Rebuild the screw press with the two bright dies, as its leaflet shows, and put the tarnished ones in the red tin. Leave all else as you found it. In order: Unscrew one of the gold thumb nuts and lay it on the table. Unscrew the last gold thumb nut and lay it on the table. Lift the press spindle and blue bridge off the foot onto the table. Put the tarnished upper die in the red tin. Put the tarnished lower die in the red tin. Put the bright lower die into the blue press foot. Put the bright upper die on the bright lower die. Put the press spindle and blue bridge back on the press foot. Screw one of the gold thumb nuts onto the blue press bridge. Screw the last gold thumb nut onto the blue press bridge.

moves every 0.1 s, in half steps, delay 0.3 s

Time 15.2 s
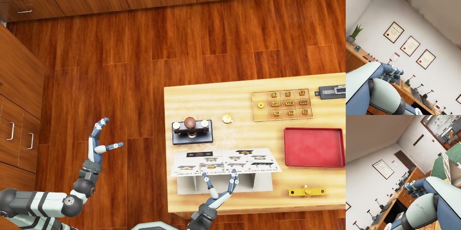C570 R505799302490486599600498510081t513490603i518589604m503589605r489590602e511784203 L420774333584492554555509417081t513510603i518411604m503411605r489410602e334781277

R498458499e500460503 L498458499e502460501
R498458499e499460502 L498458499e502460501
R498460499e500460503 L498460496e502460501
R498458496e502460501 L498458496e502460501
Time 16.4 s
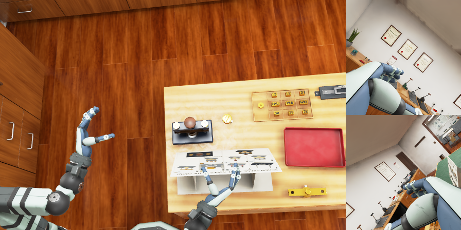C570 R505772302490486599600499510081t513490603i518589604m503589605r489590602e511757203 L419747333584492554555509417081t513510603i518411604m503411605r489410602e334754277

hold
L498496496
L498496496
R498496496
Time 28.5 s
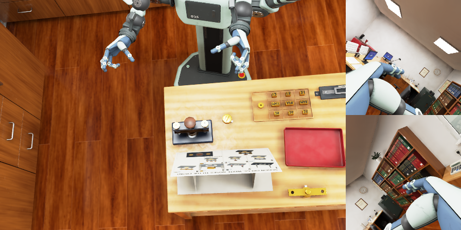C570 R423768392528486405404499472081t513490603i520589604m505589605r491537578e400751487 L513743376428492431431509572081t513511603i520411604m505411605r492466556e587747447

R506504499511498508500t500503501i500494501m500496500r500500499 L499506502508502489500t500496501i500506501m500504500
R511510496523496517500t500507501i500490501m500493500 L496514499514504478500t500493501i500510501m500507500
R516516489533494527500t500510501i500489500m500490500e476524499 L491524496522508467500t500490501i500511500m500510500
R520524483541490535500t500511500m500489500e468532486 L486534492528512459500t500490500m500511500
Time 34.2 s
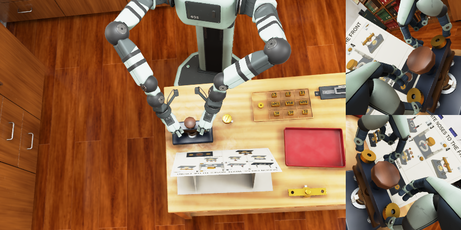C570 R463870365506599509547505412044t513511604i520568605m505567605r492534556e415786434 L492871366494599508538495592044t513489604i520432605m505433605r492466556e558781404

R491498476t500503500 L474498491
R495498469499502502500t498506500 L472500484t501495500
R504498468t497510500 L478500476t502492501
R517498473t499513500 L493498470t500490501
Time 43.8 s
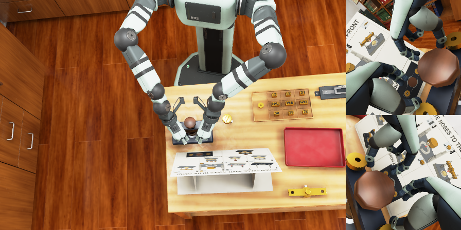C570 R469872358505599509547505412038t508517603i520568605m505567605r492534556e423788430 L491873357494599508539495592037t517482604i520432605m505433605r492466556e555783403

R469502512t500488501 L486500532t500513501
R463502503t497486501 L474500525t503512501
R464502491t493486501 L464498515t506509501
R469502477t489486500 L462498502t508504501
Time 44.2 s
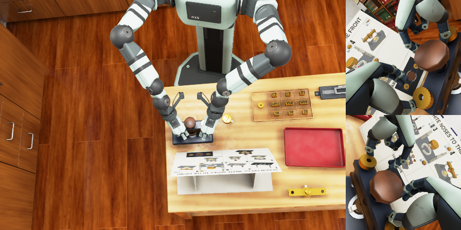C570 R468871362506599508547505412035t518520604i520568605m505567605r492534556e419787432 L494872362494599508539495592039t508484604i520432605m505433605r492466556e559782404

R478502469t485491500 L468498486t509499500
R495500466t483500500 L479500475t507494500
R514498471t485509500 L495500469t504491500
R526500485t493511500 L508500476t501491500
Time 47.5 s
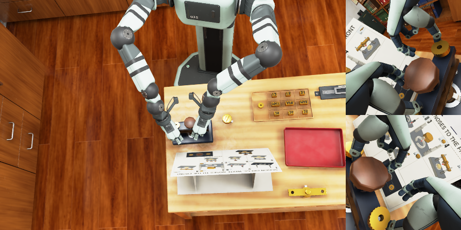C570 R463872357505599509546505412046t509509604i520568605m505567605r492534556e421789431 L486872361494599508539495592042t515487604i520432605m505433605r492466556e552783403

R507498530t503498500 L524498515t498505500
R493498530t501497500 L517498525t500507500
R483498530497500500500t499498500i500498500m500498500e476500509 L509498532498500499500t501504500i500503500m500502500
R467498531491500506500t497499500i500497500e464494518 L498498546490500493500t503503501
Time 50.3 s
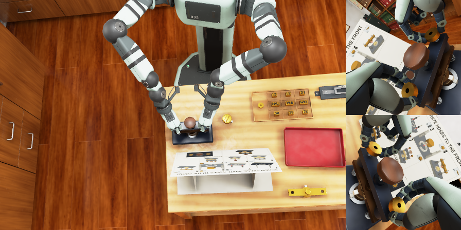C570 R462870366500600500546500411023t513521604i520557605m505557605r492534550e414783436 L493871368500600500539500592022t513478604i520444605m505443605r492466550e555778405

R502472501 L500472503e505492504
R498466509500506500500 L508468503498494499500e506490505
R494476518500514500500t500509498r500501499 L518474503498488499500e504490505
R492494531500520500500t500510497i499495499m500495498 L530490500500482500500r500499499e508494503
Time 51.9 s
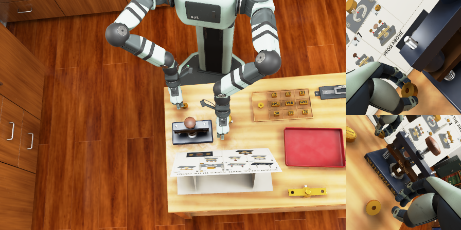C570 R466887401500600500509500400007t513532602i519551604m505551603r492536547e417788433 L510895365500600500495500600022t513478604i520444605m505443605r492464547e551795400

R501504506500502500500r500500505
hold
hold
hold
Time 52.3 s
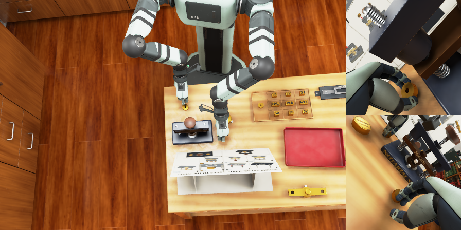C570 R471897409500600500500500400017t513525604i520555605m505555605r492534552e429797427 L510903364500600501488499599022t513478604i520444605m505443605r492464547e548801399

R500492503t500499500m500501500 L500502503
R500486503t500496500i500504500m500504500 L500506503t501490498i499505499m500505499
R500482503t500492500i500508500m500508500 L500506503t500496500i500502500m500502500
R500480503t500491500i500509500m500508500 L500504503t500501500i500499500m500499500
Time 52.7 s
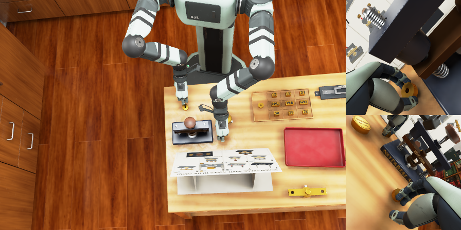C570 R470897409500600500500500400019t512524604i520555605m505555605r492534556e429797427 L510903365500600500488500599022t513478604i520444605m505443605r492464547e548801399

R500486503m500506500
Li500499500
Lt500501500i500499500m500499500
Lt500503500i500497500m500497500
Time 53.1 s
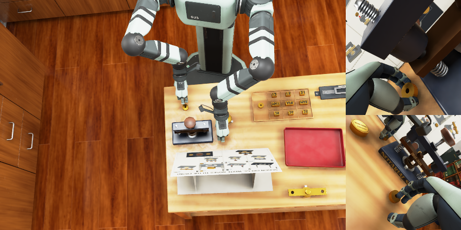C570 R470894409500600500500500400032t512517604i520562605m505562605r492534556e429794427 L510904364500600500488500599024t513480605i520443605m505443605r492464547e548802399

Lt500507500i500493500m500493500r500501502
Lt500506500i500495500m500494500r500502505
R502498504 Lt500503500r500502505
R502496504 Li500499500m500499500r500501505
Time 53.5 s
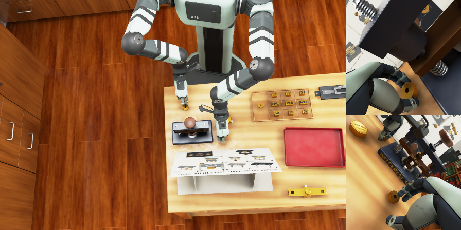C570 R470893409500600500500500400038t512514604i520565605m505565605r492534556e429793427 L510904365500600500488500599029t513482605i520440605m506440605r492464547e548803399

Lr500500504
hold
L499498502r500500502
hold
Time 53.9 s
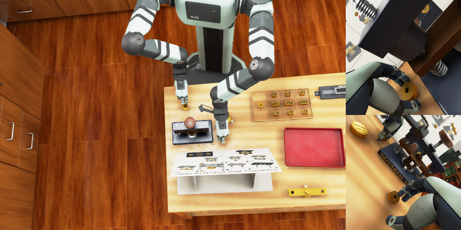C570 R471893409500600500500500400038t512514604i520565605m505565605r492534556e429793427 L510904365500600500488500599038t512486605i520436605m506435605r492466553e548803399

L500488503t500503500i500496500m500497500
L500468503499504502500t500507500i500493500m500494500
L497448500496514509500t500510500i500490500m500491500
L493428500490528520500t500510500i500491500m500491500
L484416501487538525500
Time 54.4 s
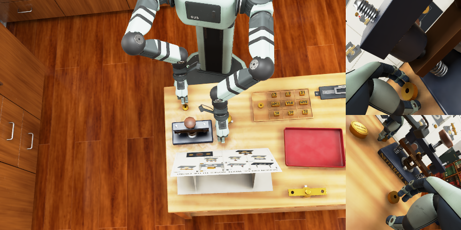C570 R470893409500600500500500400038t512514604i520565605m505565605r492534556e429793427 L510903365500600500488500599039t512486605i520435605m506435605r492466555e548802399

L476410499485540524500
L464410498486540522500
L454412498488542516500e553472522
L444418501490542507500
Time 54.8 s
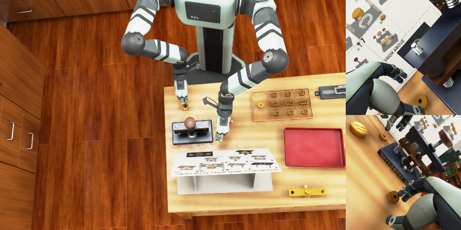C570 R470893409500600500500500400038t512514604i520565605m505565605r492534556e429793427 L507889364487599495507506600060t512497605i520424605m506425605r492466555e561791401

L435422507494542495500
L426432513497542483500
L421446519501538471500
L427460521503530465500
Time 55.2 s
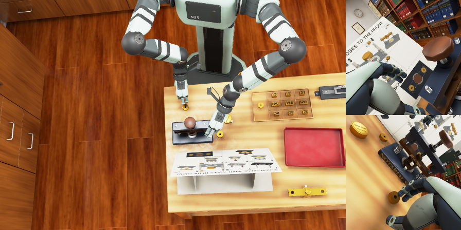C570 R471893409500600500500500400038t512514604i520565605m505565605r492534556e429793427 L498870363474596493536517592062t512498605i520424605m506424605r492466555e572783406

L440472520503520470500
L463482517501512481500
hold
hold
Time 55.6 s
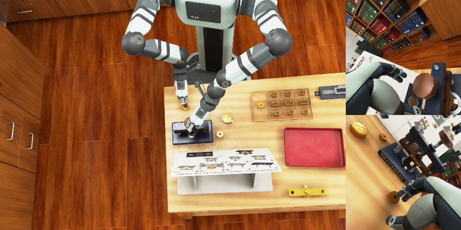C570 R471893409500600500500500400038t512514604i520565605m505565605r492534556e429793427 L482858366491600499563506577062t512498605i520424605m506424605r492466555e556771408

L504500501500500500500
hold
hold
hold
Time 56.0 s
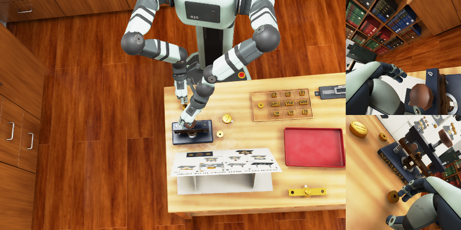C570 R470893409500600500500500400038t512514604i520565605m505565605r492534556e429793427 L477856368500600500567500574062t512498605i520424605m506424605r492466555e549769410

L500512500
L502526497
L501528498
L500526500502500501500
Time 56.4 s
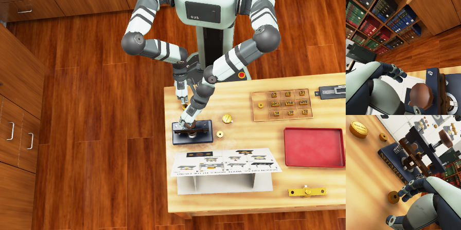C570 R470893409500600500500500400038t512514604i520565605m505565605r492534556e429793427 L477856368500600500568500574062t512498605i520424605m506424605r492466555e549769410

L499522502
L500520503t500499500i500502500m500502500
L500512503t500495500i500505500m500505500
L500506503t500492500i500508500m500508500
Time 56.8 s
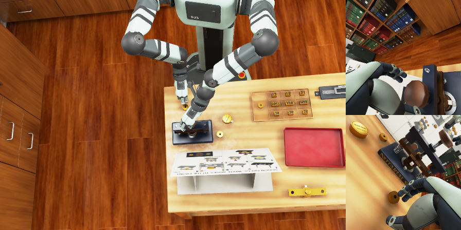C570 R470893409500600500500500400038t512514604i520565605m505565605r492534556e429793427 L477862367500600500568500574062t512498605i520424605m506424605r492466555e548772408

Lt500489500i500510500m500510500
L500500503t500489500i500511500m500511500
Lt500502500i500511500m500512500
Lt501495500i499502500m500502499
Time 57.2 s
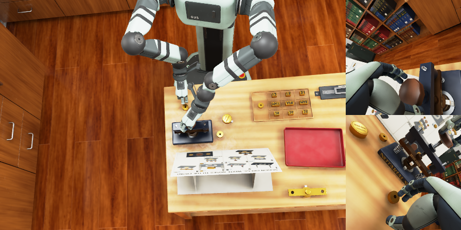C570 R470893409500600500500500400038t512514604i520565605m505565605r492534556e429793427 L477865367500600500568500574054t512494605i520428605m506428605r492466555e547774407

Lt501480497i499506498m499506497r500500498
Lt502465492i498510497m499510495
Lt503465491i499514497m499514496r500500497
Lt503465490i498517496m500517495
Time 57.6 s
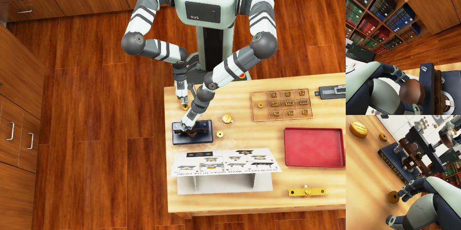C570 R470893409500600500500500400038t512514604i520565605m505565605r492534556e429793427 L477865367499600500568500574046t513494605i520436606m506436606r492466555e547774407

Lr500500498
Li498518497r500500498
R499498502 Lr500500498
R493496500497500498500 L500490503
R488494496495500494500 L500478503i498518496r500500498
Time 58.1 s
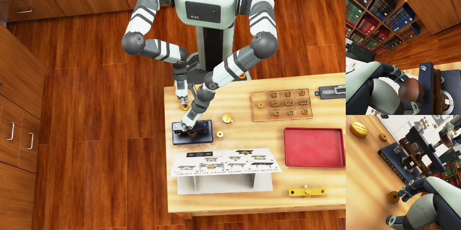C570 R471893409500600500500500400038t512514604i520565605m505565605r492534556e429793427 L477865367500600501568500574043t512489604i520434605m505434605r492466552e547774407

R482490491491498488500 L499460502e510486507
R477486491489498487500 L498444503e512478511
R473484490486498485500 L499432504r500499498
R470482487485498484500 L501436506
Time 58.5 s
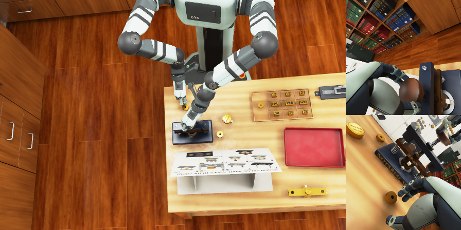C570 R469892408504600497500497400038t512514604i520565605m505565605r492534556e426793428 L478863367500600501568499574042t512489605i520434606m505434605r492466550e547773407

R467482483483498483500 L507454515498496499500
R467482481483498483500 L515476526498490499500
R467482481483498483500 L526498539500486500500r500499499
R470480480483498483500 L535516551500484500500
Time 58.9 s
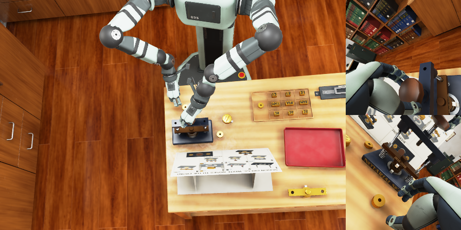C570 R462889404515598487500487401038t512514604i520565605m505565605r492534556e407794437 L478852368500600500567500574042t512489605i520434606m505434605r492465547e550767410

R473482483483498485500 L543536559500480500500
R476486485485498487500 L548550563500476500500
R481490489488498489500 L548560563500472500500
R486492492493498492500 L544564558500470500500e465526484
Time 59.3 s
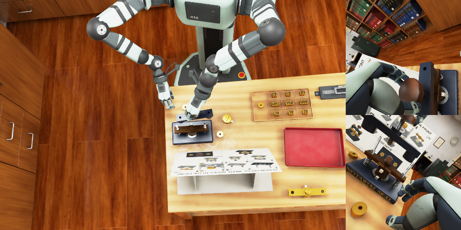C570 R454885399527593476499475403038t512514604i520565605m505565605r492534556e392798449 L483854377500600500558500581042t512489605i520434606m505434605r492464547e552764413

R494496498496500495500 L541566555500468500500
R500496500 L538564553500468500500
L531550543500474500500
L521536533500480500500
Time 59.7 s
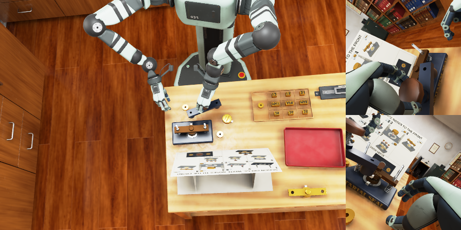C570 R450883396533589469498468405038t512514604i520565605m505565605r492534556e387801455 L493868390500600500539500592042t512489605i520434606m505434605r492464546e548766411

L513518519
hold
hold
R503500502
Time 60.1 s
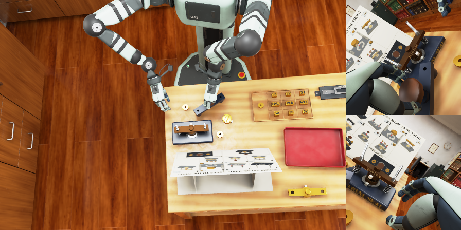C570 R450883396534589469497468405038t512514604i520565605m505565605r492534556e386802456 L499880398500600500522500597042t512489605i520434606m505434605r492464546e534773409

hold
hold
hold
L502492504
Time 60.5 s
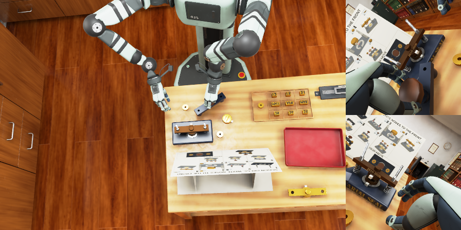C570 R451883396534589469497468405038t512514604i520565605m505565605r492534556e386802456 L499880398500600500522500597042t512489605i520434606m505434605r492464546e533774409

hold
hold
hold
L503512502502498501500
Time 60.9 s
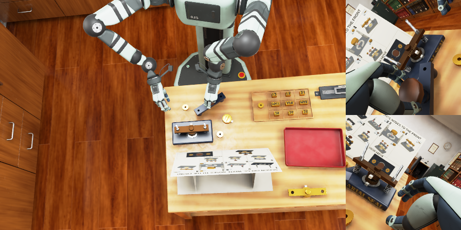C570 R450883396534589469497468405038t512514604i520565605m505565605r492534556e386802456 L499879398500600500522500598042t512489605i520434606m505434605r492464546e533774409

L503528502
L503528502502498501500
L502524501t502474494i498514497m500513496
L502514504t500491499i499505499m500505499
L502502504t501500500i500499500m500499500
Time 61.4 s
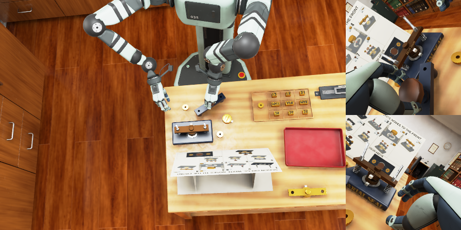C570 R450883396534589469497468405038t512514604i520565605m505565605r492534556e386802456 L499883399499600501521499598042t512489605i520434606m505434605r492464546e532777408

L503504502t501500500
L503506502t501500500i500499500m500499500
Lt500500499i500499500m500499500
Lt500502500i500497500m500497500
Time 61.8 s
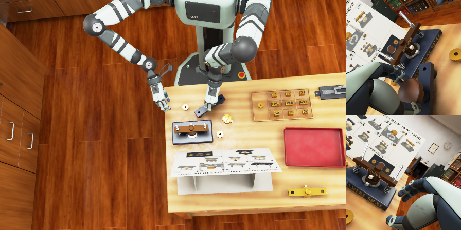C570 R450883396534589469497468405038t512514604i520565605m505565605r492534556e386802456 L499887398499600501521500598045t512491604i520434605m505433605r492464546e531780407

Lt500506500i500493500m500493500r500501503
Lt500508500i500491500m500491500r500501504
Lt500505500r500500506
Lt500502500i499497500m500497500r500501505
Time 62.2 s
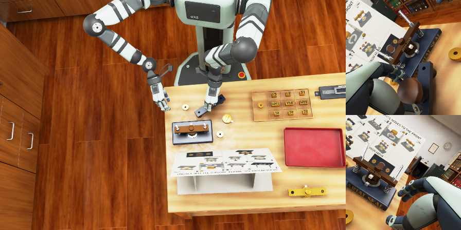C570 R450883396534589469497468405038t512514604i520565605m505565605r492534556e386802456 L499888398499600501521499598049t513493604i521431605m505431605r492464546e531781407

R499496502499500502500 L502496501t500496500i499502500m500502500r500501505
R485490504493498500500 L502482501t500493500i500506500m500507500
R466482505485496497500 L499468502499498502500i500509500m500510500
R445470507476494495500 L488466493499492502500t500494500i500504500m500505500
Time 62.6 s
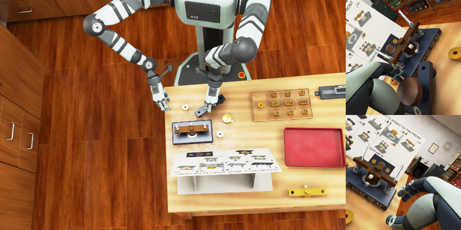C570 R450883396534589469497468405038t512514604i520565605m505565605r492534556e386802456 L499888399499600501521499598064t513499604i520423605m505423605r492465552e531781407

R427462508470494497500 L474472481500486503500t500495500i500504500m500505500
R417458508469494502500 L461478466500484503500t500495500m500502500
R414456506471494506500 L451482452499484502500t501486499i499507500m500507499r500500498e487506501
R415454504474494508500 L446486438499484502500t500499500i500502500m500501500r500500501e483514500
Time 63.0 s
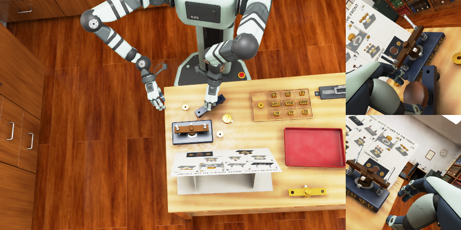C570 R443879396536585461499458409038t512514604i520565605m505565605r492534556e381803464 L498882397498600501518500598049t513493604i520430606m505431605r492466555e531776409

R418454504477494511500 L444490431500486500500r500500501
R419456505478496513500 L451494429500488497500r500500501
R422458507479496512500 L461498432500488497500t500502500
R436466505481496509500 L476502442500490497500
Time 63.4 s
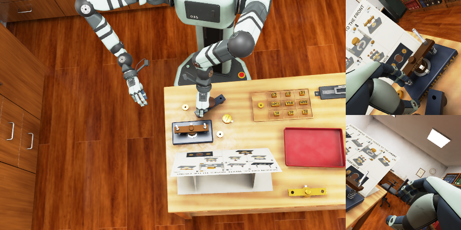C570 R423869397536575444505439421038t512514604i520565605m505565605r492534556e375803483 L487879387497600500506500600035t513483604i519435606m505436605r492466554e528776409

R455474504486498505500 L486504455500494497500
R479486502493500502500 L496504475
R496492502
hold
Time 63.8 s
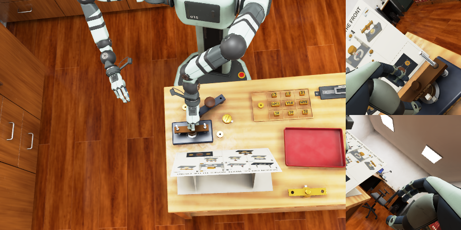C570 R406860397532568434514428432038t512514604i520565605m505565605r492534556e373804497 L478878371499600500497500600041t513488604i520434606m505434605r492466556e522781410

hold
hold
hold
hold
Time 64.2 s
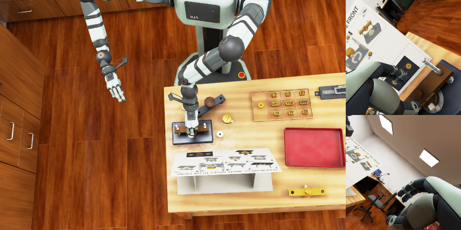C570 R403858397531567432515426434038t512514604i520565605m505565605r492534556e373805499 L477879368500600500496500600041t513488604i520434606m505434605r492466556e521783410

R503496500
hold
hold
hold
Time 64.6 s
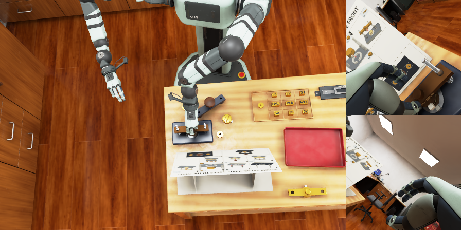C570 R403858397531567432514426434038t512514604i520565605m505565605r492534556e373805499 L477879368500600500496500600041t513488604i520434606m505434605r492466556e521783410

L506514499
L508530496
R503498502 L505534496
L504530498
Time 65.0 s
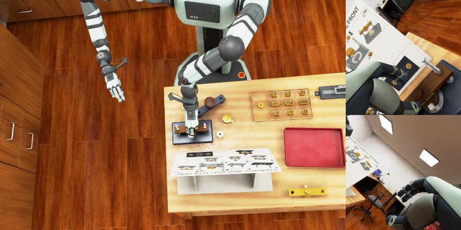C570 R403858397531567432514426434038t512514604i520565605m505565605r492534556e373805499 L477879368500600500496500600041t513488604i520434606m505434605r492466556e521783410

L504524501
L503522502t500498500i500502500m500502500
L503514502t500495500i500505500m500505500
L503506502i500505500m500505500
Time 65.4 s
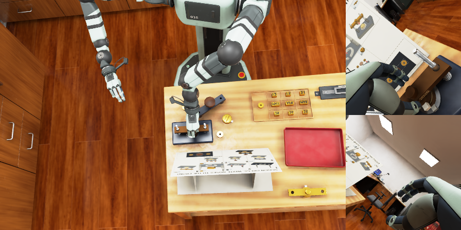C570 R403858397531567432514426434038t512514604i520565605m505565605r492534556e373805499 L478887367500600500496500600041t513488604i520434606m505434605r492466556e520788409

L502502501t500496500i500506500m500505500
Lt500496500i500506500m500505500
Li500506500m500505500
Lt500501500i500506500m500500499
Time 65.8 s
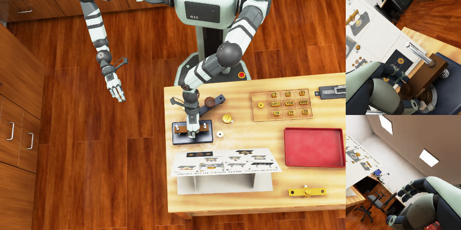C570 R403858397531567432514426434038t512514604i520565605m505565605r492534556e373805499 L478890367500600500496500600033t513484604i520438606m505438605r492466556e519790408

Lm500500499
Lt501489498i499506498m500506498r500500499
Lt502476494i498511497m500511497r500500497
Lt503470490i498516494m499515495
Li498517494m499512495
